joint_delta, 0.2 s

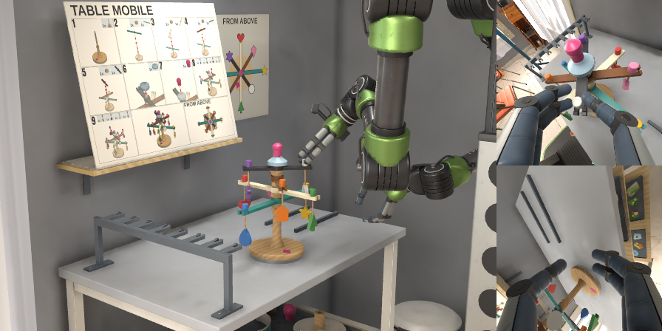R joints -66 -40 112 -88 -73 -61, 326 -140 870, 70 3 -72, -70 26 -67, 37, tips 0 -28 145, 12 27 147, -12 26 147. L joints -55 6 112 -38 -92 153, 436 -2 1026, 36 68 -64, 64 -68 -36, 13, tips 0 12 146, 12 -20 147, -12 -16 146. Torso joints 697. Base. Camera -534 1478 1405, 60 -77 -22, -79 -62 0

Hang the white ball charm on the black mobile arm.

R500500500500500500499t500500500i500501500m500500500 L500500500500500500507t500504500i500495500m500498500 B500500500
